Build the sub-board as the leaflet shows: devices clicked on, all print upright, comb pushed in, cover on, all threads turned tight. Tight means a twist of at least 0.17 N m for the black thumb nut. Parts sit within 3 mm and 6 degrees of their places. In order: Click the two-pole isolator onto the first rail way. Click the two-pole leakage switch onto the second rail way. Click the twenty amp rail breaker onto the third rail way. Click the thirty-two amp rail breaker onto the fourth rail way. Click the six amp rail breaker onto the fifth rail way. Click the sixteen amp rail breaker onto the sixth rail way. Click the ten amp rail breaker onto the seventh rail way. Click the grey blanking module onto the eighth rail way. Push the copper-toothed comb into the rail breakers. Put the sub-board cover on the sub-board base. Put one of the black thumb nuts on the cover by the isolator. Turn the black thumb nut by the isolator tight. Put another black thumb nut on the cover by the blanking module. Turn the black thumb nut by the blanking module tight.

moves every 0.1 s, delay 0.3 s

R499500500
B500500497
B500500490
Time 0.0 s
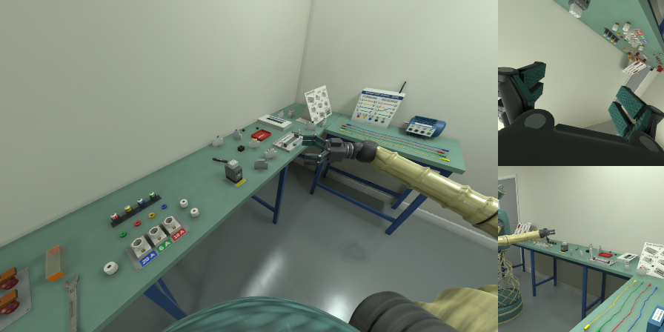C538 R555590396402507518483511402112e677597285

R500499499 B500500481
B500500471
R501499498 B500500461
B500500453
B500500446
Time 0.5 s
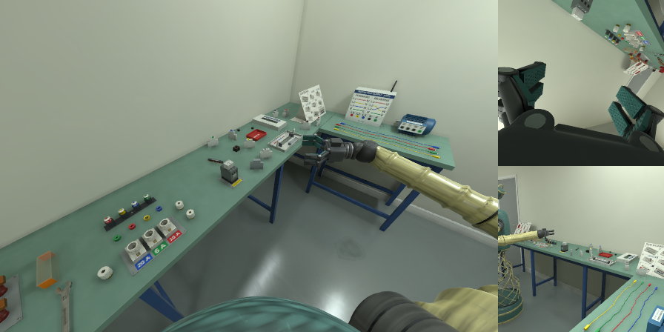C538 R555591396402507517483511402112e677596285

B500500439
R500499499 B500500432
B500500427
R500500499 B500500424
B500500422
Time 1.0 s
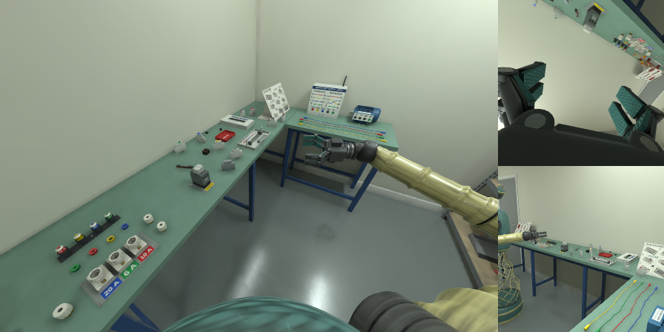C538 R555590396402507517483511402112e675597289

B500500420
B500500419
B500500421
R498499499 B500500424
B500500428
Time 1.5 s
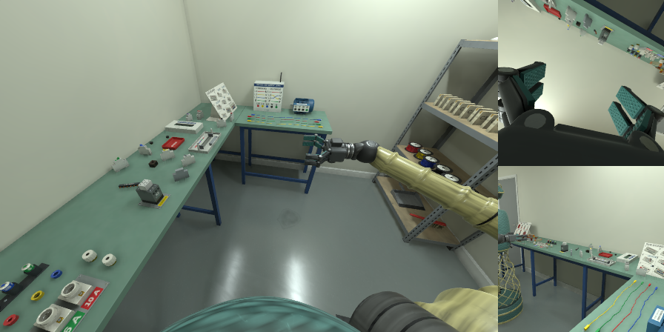C538 R555591396402507517483511402112e674597290

B500500432
B500500438
B500500444
R496499500 B500500452
B500500461
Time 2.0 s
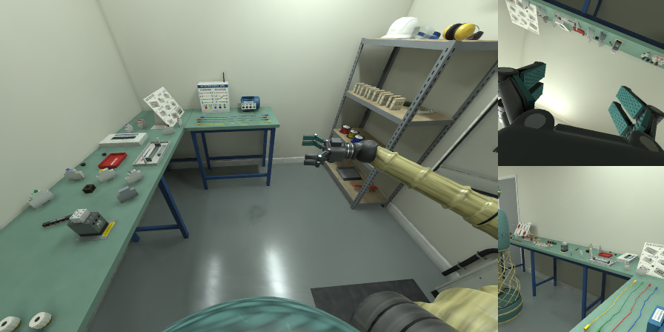C538 R554591396402507518483511402112e673597288

R496500500 B500500469
B500500479
B500500489
R497500500 B501500497
B504500500
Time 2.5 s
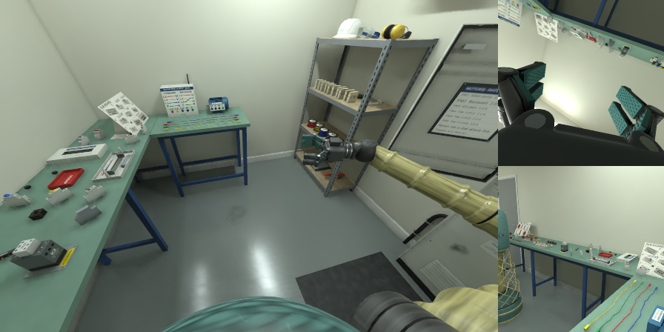C538 R553590396402507518483511402112e674596286

B509500501
B514500501
B519500501
B524500501
B528500501
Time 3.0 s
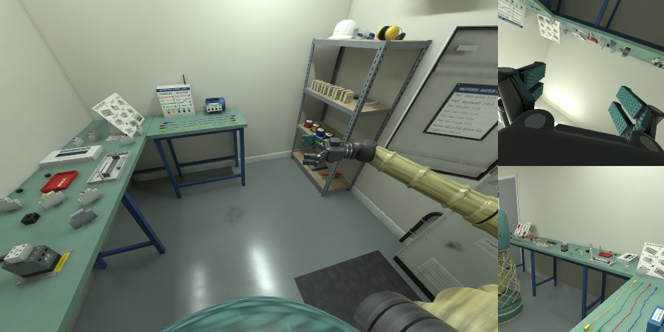C537 R554590396402507518483511402112e676596285

B532500501
B537500501
B542500501
B546500501
B549500501
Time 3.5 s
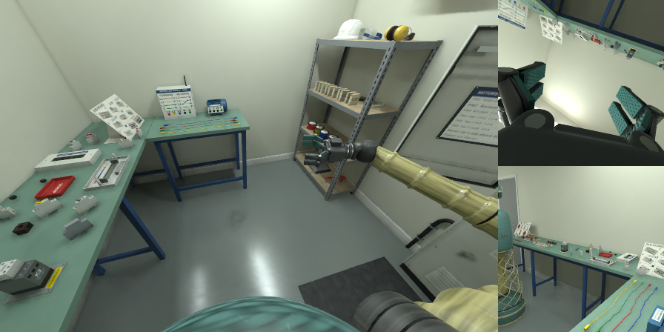C538 R555590396402507518483511402112e676597285

R498500500 B553500501
B556500501
B559500501
B562500501
B565500502
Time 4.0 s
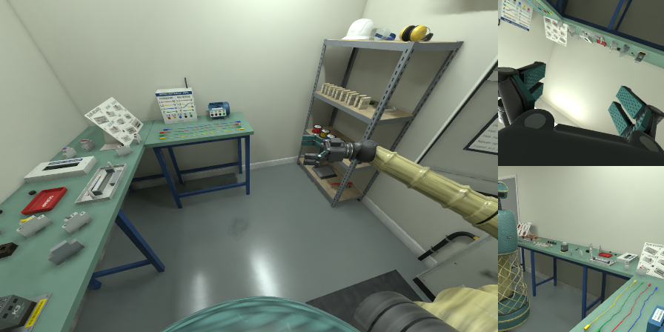C537 R555590396402507518483511402112e677596283

B567500502
B569500502
B571500502
B573500501
B573500501
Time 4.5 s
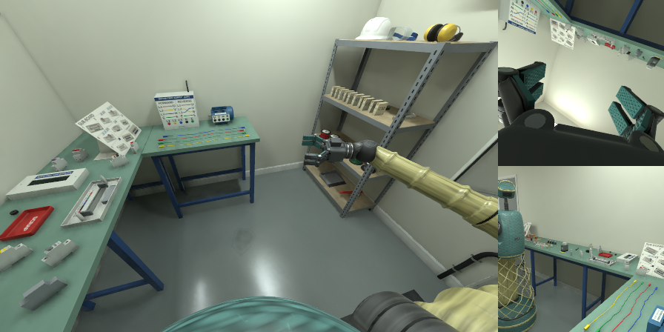C538 R555591396402507518483511402112e677597281

B574500502
B574500502
B575500502
B575500502
B574500502
